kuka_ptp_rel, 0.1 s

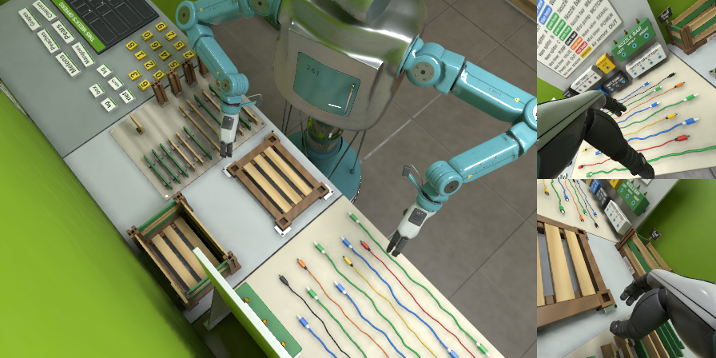R joints 17 58 -51 135 10 -66 56, 360 -205 80, 8 0 -100, 97 24 8, 40, tips 15 19 124, 24 74 125, 7 75 126. L joints 30 92 -36 127 60 -53 47, 407 389 219, 0 0 -100, -100 0 0, 96, tips 15 12 123, 21 -106 124, 4 -106 125. Torso joints 411. Base. Camera 901 242 1476, -33 -18 -92, -49 87 0

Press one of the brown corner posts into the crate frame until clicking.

R: PTP_REL {A1 -0.72, A2 6.87, A3 1.04, A4 -0.17, A5 4.66, A6 7.81, A7 -2.28}
R: GRIP(40.7)
